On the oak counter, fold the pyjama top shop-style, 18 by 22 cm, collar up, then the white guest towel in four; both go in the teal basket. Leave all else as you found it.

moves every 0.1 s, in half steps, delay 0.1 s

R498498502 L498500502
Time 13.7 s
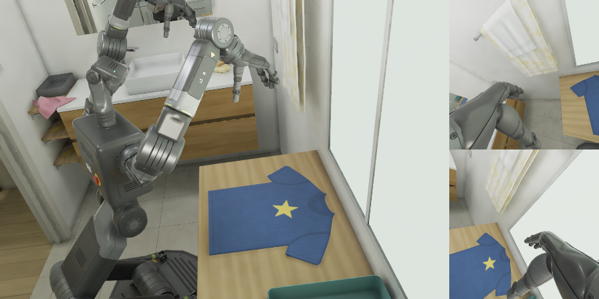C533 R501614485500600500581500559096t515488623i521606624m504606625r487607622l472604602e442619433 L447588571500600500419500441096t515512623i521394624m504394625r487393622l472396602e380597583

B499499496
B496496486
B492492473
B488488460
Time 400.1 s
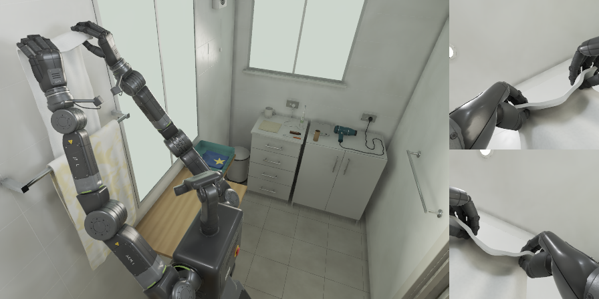C535 R384553477408460500540409486000t516547622i521560626m504557625r487552622l472555609e454663490 L372553443427460556460591513000t517455622i522443625m504445624r488448622l472446609e416663387

B470499500
B460499500
B451498500
B444498500
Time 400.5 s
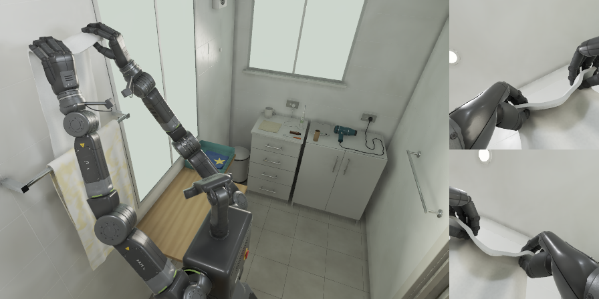C535 R397553473408460500540409486000t516547622i521560626m504557625r487552622l472555609e465662486 L385553438427460556460591513000t517455622i522443625m504445624r488448622l472446609e427663383

B441498501
B443499501
B446499500
B450499500
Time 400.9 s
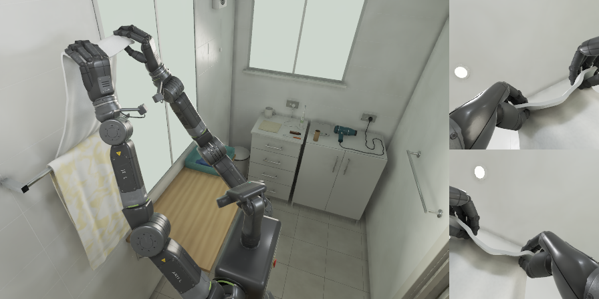C535 R423553464409459500540409486000t516547622i521560626m504557625r487552622l472555609e488662478 L411553430427459555459590513000t517455622i522443625m504445624r488448622l472446609e450663375

B458499500
B467499500
B480499500
B491500500
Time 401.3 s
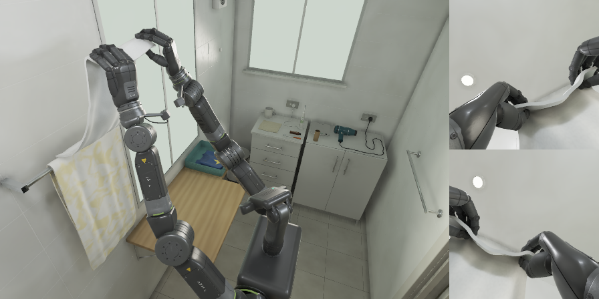C535 R439553458409460500540409486000t516547622i521560626m504557625r487552622l472555609e506663472 L427553424427459555459590514000t517455622i522443625m504445624r488448622l472446609e468663369

hold
R479504504500500500500
hold
hold
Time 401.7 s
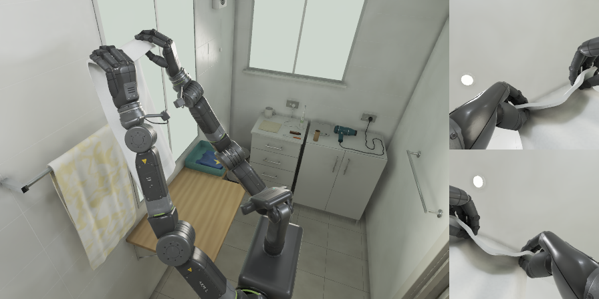C535 R436554459408460500540409486000t516547622i521560626m504557625r487552622l472555609e508663471 L425554425427460556460591513000t517455622i522443625m504445624r488448622l472446609e470663369

R519492493
hold
hold
hold
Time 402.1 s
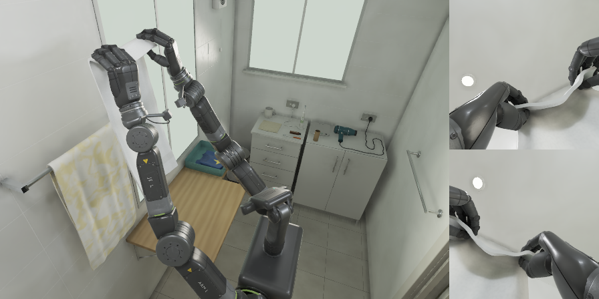C535 R439553458409459500540410486000t516547622i521560626m504557625r487552622l472555609e508663471 L427553424427459556460590513000t517455622i522443625m504445624r488448622l472446609e470663368

hold
hold
hold
hold
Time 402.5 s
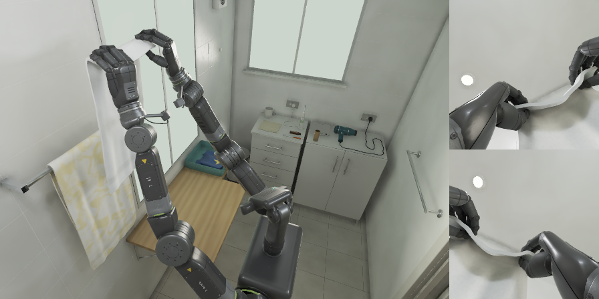C535 R437553459409460500540409486000t516547622i521560626m504557625r487552622l472555609e508663471 L425553424427460556460591513000t517455622i522443625m504445624r488448622l472446609e470663368

hold
hold
R504498498
hold
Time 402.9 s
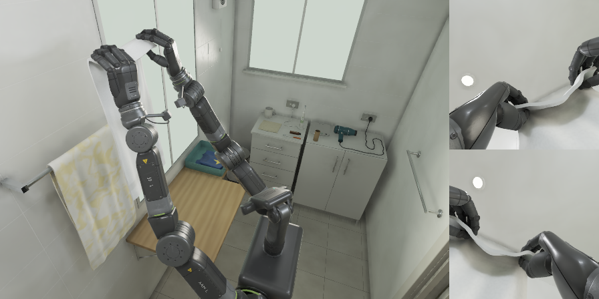C535 R438553459409459500540409486000t516547622i521560626m504557625r487552622l472555609e508663471 L426553424427460556460591513000t517455622i522443625m504445624r488448622l472446609e470663368

hold
hold
hold
hold
